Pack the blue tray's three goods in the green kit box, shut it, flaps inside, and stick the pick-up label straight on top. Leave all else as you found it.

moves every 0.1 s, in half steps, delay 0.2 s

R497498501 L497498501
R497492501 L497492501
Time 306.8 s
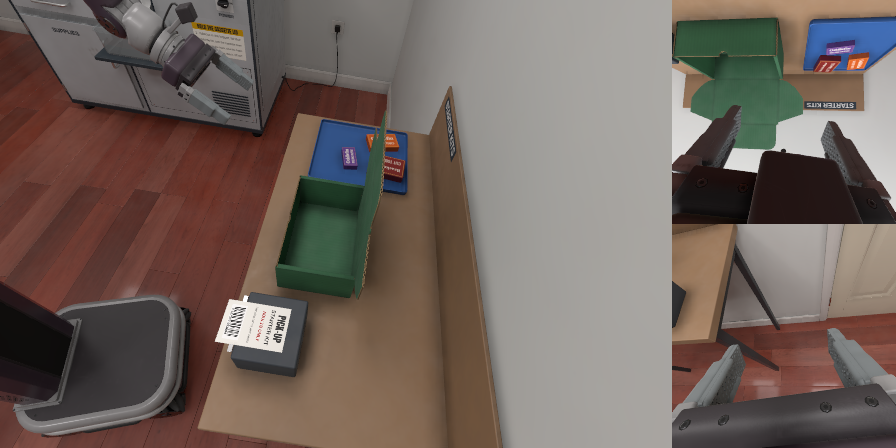C554 R436635211574567504500506400094e381532232 L462603395582555482530486594094e384511391

R498478499e500480500 L497478501e500480500
R498462499e500464500 L497464501e500464500
R497454501e500456500 L497454501e500456500
R497458501e500460500 L497458501e502460501
R499468502e501470498 L497468501e504468501
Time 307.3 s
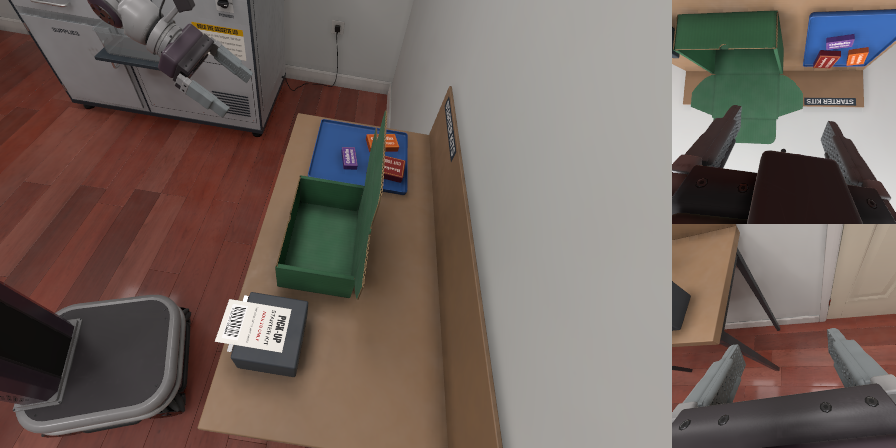C554 R436629211574567504501505400094e381528232 L462597395582555482530486594094e383507390

hold
hold
L500500500
hold
hold
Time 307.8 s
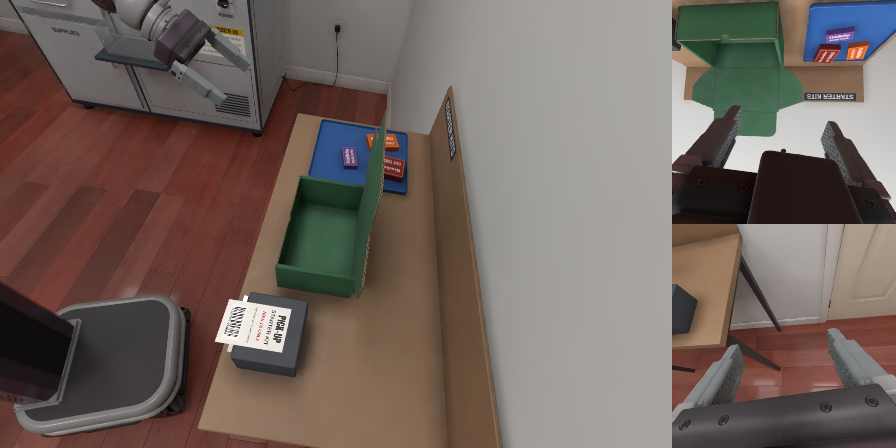C554 R436625211574568504501506400094e381522232 L462592395582555482530486594094e384501391

B501501499
B506506495
B514513487
B524522478
B533530470
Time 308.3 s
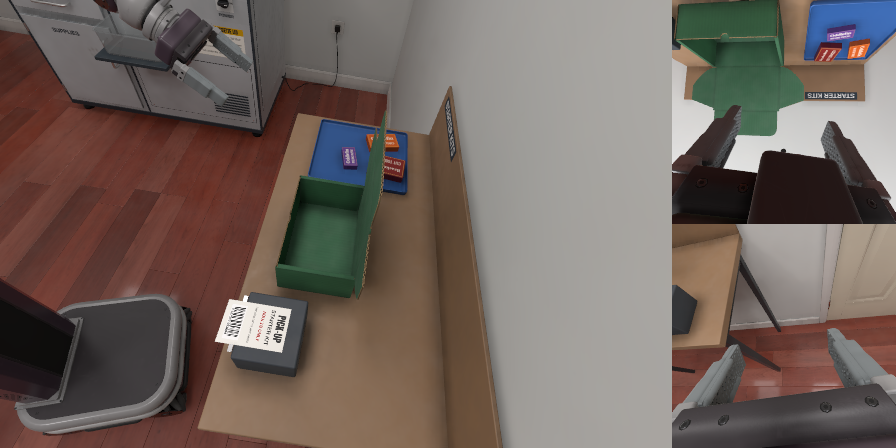C554 R436625211574567504500506400094e382522233 L463592395582555482531486594094e385501391

B540536464
B545540460
B549543457
B550544455
B550543455
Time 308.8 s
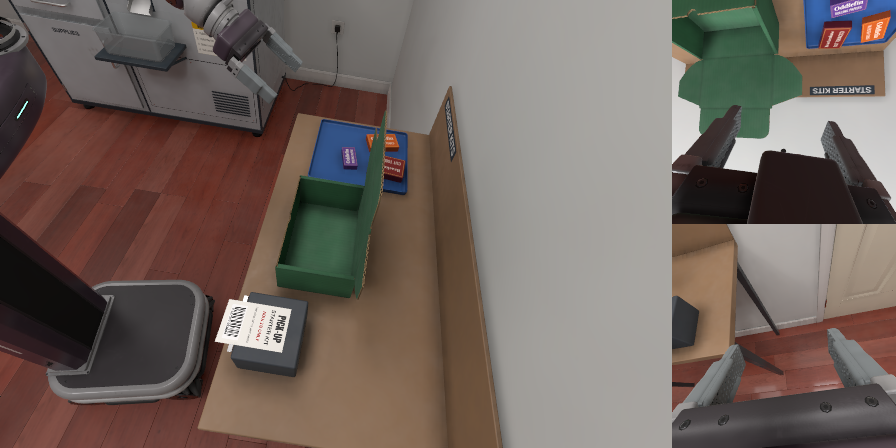C554 R439624221574567494487506401094e386522246 L489592400579555472542486590094e407501404

B547541458
B542537462
B535532468
B528525475
B519517483
